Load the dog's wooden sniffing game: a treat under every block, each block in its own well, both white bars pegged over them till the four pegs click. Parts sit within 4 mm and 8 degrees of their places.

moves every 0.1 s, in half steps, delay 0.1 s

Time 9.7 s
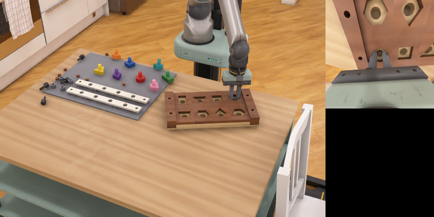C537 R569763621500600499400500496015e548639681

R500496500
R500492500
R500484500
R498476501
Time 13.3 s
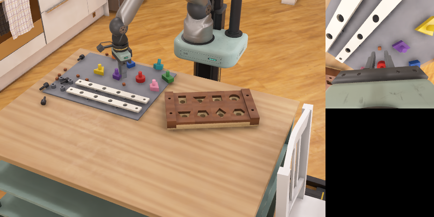C537 R451756658501600499456502590025e503635698

R500514500
R502526499501502502500
R502536499
R500538500500502500500
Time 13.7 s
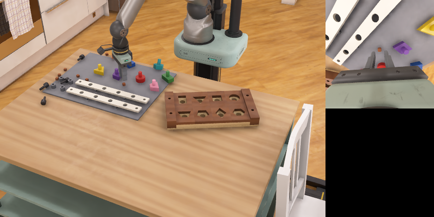C537 R451760658500600499457501590025e502637697

R498536501500502500500
R500524500
R502514499
hold
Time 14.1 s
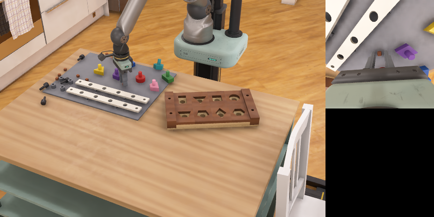C537 R451767658500600499458501591025e499640694

hold
R500500500500500500485
hold
hold
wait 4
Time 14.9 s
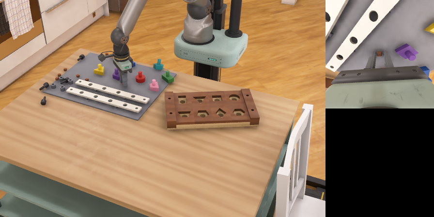C537 R451767658500600499458501591012e499640693

hold
R500498500500500500497
R500496500
R500492500
R503484497
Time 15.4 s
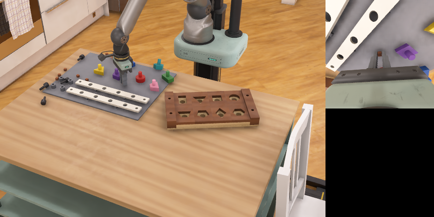C537 R451766658500600499458501591012e499640693

R510474494500498500500
R524466487500492500500
R540460481500488500500
R559456470502484499500
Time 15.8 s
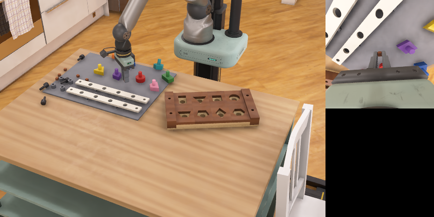C537 R455760656500600499454501589012e503637695

R572456461500480500500
R582464454500476500500
R590472454500474500500
R591484452500474500500
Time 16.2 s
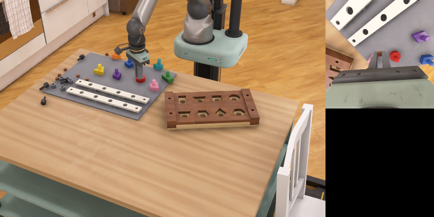C537 R471751648500600499440501580012e513632698

R593490451500474500500
R596498448502474499500
R597500450500472500500
R596500448500472500500
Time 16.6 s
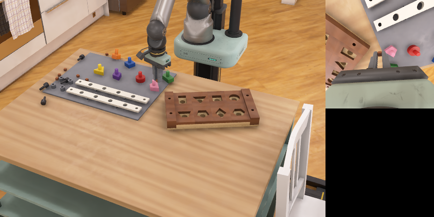C537 R492750637500600500425500567012e521630697

R594500450500472500500
R594500450500474500500
R597500450499474498500
R596500448499472498500
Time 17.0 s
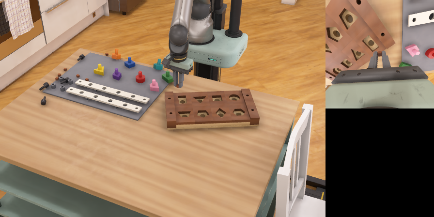C537 R513750626500600500413500550012e528631693

R596500448500472500500
R597500450500472500500
R597500450500472500500
R594502450499474498500
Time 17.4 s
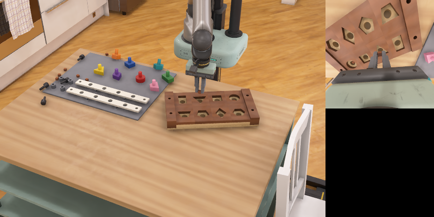C537 R535750615500600500405500530012e534634687

R594504450499474498500
R594506450500472500500
R593510451500474500500
R582516457500478500500
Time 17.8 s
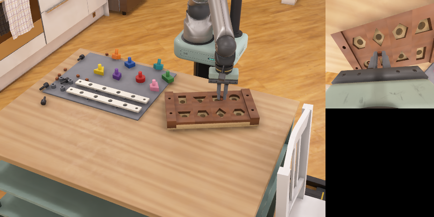C537 R555751604500600500400500510012e541640679

R568520465500480500500
R547522475499486498500
R528522483499492498500
R512518492
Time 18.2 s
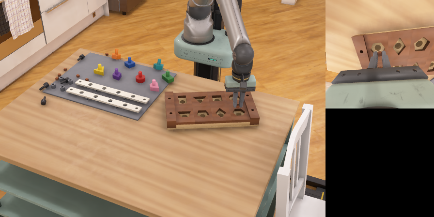C537 R569755597500600500400500497012e547648671

R506512498
hold
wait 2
R498502501
R498506501
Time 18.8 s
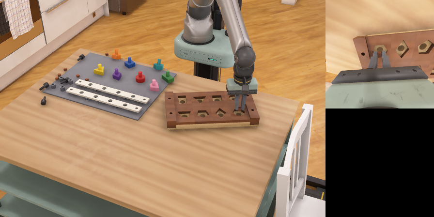C537 R570757597501600500400501496012e548650670

R500512500498498501500
R499516498
R500520500
R498522501
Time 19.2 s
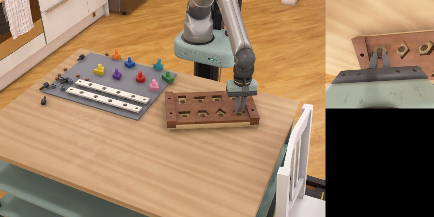C537 R570760597500600499400500496012e549650669

R500518500
R500510500
R500504500
R500502500500500500503
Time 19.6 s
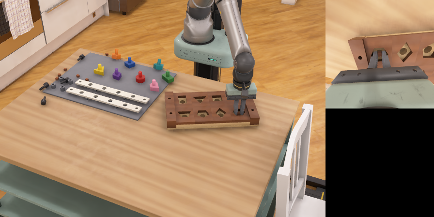C537 R569763597500600499400500496012e549652668

hold
hold
hold
R500498500
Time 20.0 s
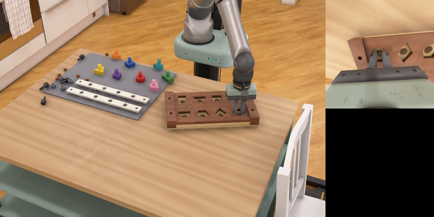C537 R569764597500600499400500496015e549652668

R500496500
R500492500
R500484500
R498476501
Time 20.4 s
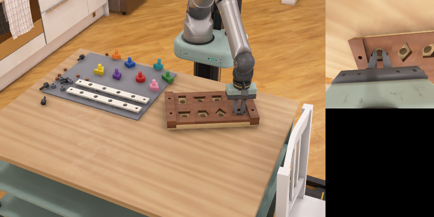C537 R569763597500600499400500496015e549652668

R488470505500502500500
R474468512
R453470522501504502500
R436478530503508500510
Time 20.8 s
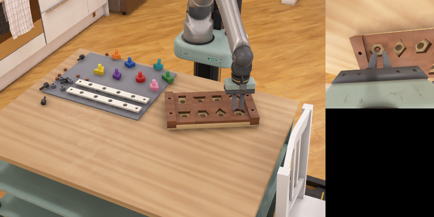C537 R567756598500600499400500496015e547648671

R418484537502510499500
R407490542500510500500
R403494545500510500500
R401496544500510500500
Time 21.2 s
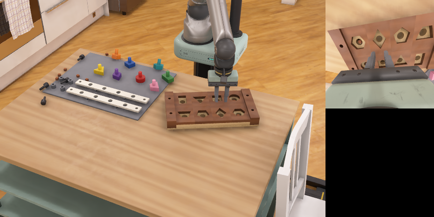C537 R550753606500600500400500503025e539641678

R399498546500510500500
R402500546500508500500
R402500546500508500500
R401500544500510500500
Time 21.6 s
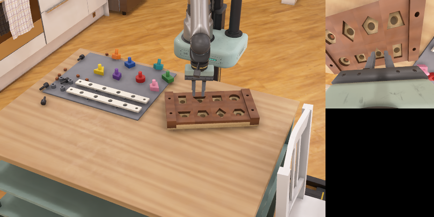C537 R528752615500600500401500510025e530636685

R401500544501510502500
R401500544501510502500
R402500546500510500500
R402500546500510500500
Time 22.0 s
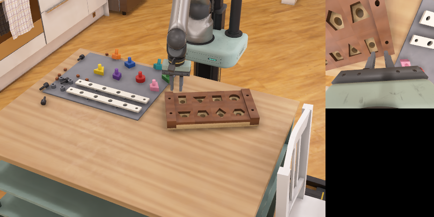C537 R506752625500600500402500518025e522633691

R401500544500510500500
R401500544500510500500
R401500544500510500500
R402500546501510502500
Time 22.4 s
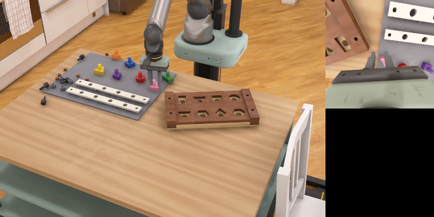C537 R484752635500600499403501525025e514633695

R401500544501510502500
R401500544500510500500
R402500546500510500500
R402500546500510500500
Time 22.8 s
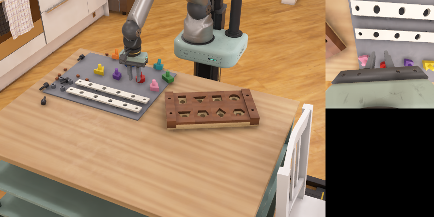C537 R462752645500600500405500532025e505635698

R402500543500510500500
R401502544500510500500e459520504
R402504546498510501500
R402506546501510502500
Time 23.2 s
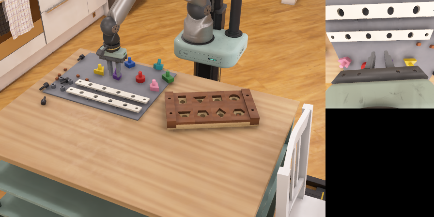C537 R440752654501600500408501540025e495638700

R403510545501510502500
R408512541500510500500
R423512536498508501500
R437510528498506501500
